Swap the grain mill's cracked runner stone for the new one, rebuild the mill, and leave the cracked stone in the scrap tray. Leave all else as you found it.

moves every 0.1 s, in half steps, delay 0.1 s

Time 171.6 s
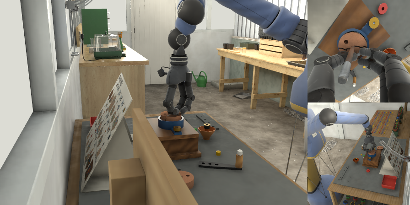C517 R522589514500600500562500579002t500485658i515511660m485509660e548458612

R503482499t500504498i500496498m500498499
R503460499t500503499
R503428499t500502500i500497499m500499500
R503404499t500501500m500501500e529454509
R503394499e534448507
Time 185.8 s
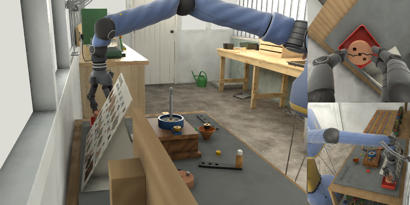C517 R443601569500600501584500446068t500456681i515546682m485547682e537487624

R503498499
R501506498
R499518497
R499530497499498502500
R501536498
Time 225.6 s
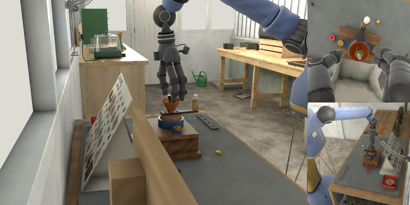C517 R516564515508600500539497408083t500447677i515552678m485552678e552451614

R502434529499480508500
R496462559498466510500
R491498582499450508500e521482566
R490538591498432506500e511498569
R489570582499420504500e498516559
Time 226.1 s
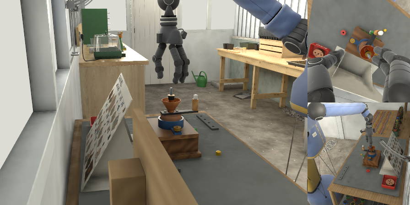C517 R514559531501600500571499429083t500447677i515552678m485552678e559444629

R487588570499412502500e489528545
R485598559502410501500e484532528
R486600552502410501500e482532519
R487604549499414502500e469558529
R486606546499418502500e450600549
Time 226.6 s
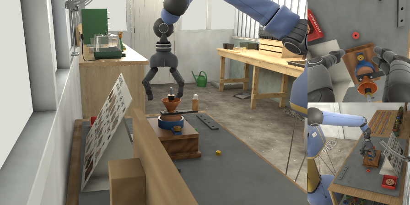C517 R509586547500600500600500504083t500447677i515552678m485552678e554453637

R488606541499430502500e443630557
R491600529500446500500e448634550
R498582516500464500500e460618536
R500556504499482502500e476580518
R503530499e487542506
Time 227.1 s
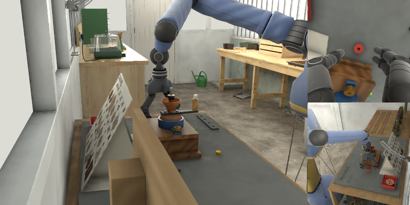C517 R506610554501600500589499546083t500447677i515552678m485552678e543482648

Re494516500
hold
hold
R503498499
R503498499t500505500i500495500m500495500
R503500499
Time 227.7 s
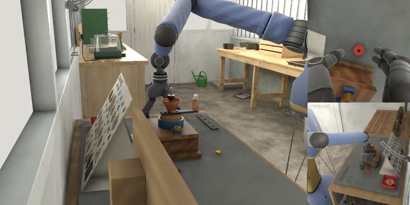C517 R507612554500600499589500546082t500447677i515551678m485551678e543484649

R503502499502500501500t500505500m500495500
R503506499t500505496i500495496m500495496
R503510499t500505494i500495494m500494493
R503512499t500505493i500495493m500495493
R501514498t500505493i500496493m500495493
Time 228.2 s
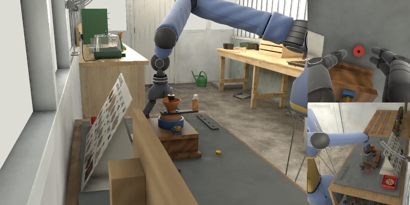C517 R507614554500600500589500546064t500456671i515542673m485542672e542485648

R501516498t500504493i500496493m500496493
R502516501t500503494i500496493m500496493
R504516501t500502496i500496493m500496493
R503516499t500501497i500496494m500496495
R503514499t500502497i500496496m500496497
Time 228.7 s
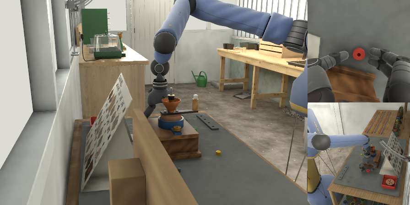C517 R506619554500600500589500546051t500462663i515535662m485535661e541488647

R503512499t500502496i500496498m500496499
R503510499t500503497i500496499m500496499
R503508499t500503498i500494499m500494499
R503504499t500504500i500495500m500495500
R503502499t500504500i500495500m500495500
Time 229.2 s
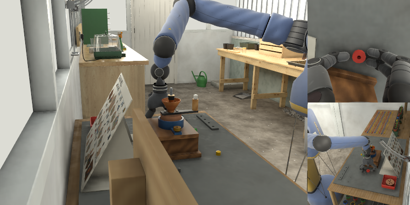C517 R506623554500600500589500546040t500466658i515529660m485528660e540490647

Ri500495500m500495500
Rt500506500i500495500m500495500
Ri500495500m500495500
Rt500505500i500495500m500495500
Rt500504500i500495500m500495500
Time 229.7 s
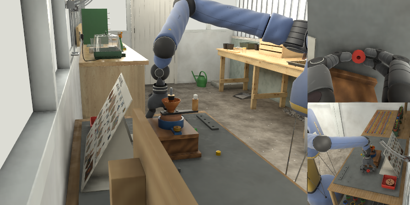C517 R506623554500600500589500546028t500472659i515522660m485522660e540490647

Rt500499500i500495500m500501500
Rt500502499i500499499m500498499
Rt500505497i500497498m500496498
Rt500509496i500495497m500493497
R503488499t500507497i500496498m500495498
